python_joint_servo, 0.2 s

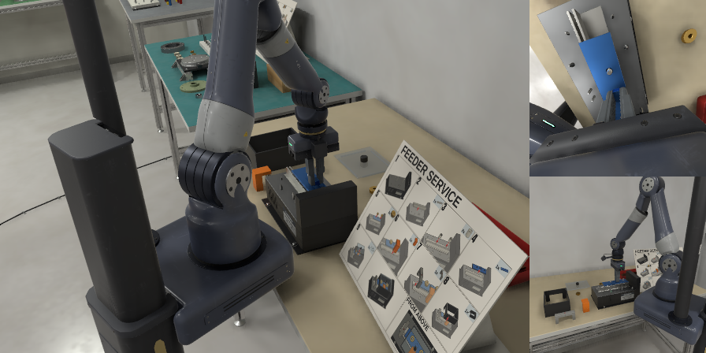R joints -9 27 115 0 37 -58, 376 52 967, 0 0 -100, 92 -39 0, 11. Torso joints 582. Base. Camera -449 -792 1629, 54 69 -48, 75 -66 -10
arm.servo_j([-0.162, 0.469, 2.016, -0.001, 0.653, -1.004])
arm.gripper.move(0.011)
torso.move(0.582)
base.move(0.000, 0.000, 0.000)

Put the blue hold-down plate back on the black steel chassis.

arm.servo_j([-0.163, 0.474, 2.015, -0.001, 0.648, -1.003])
arm.gripper.move(0.000)
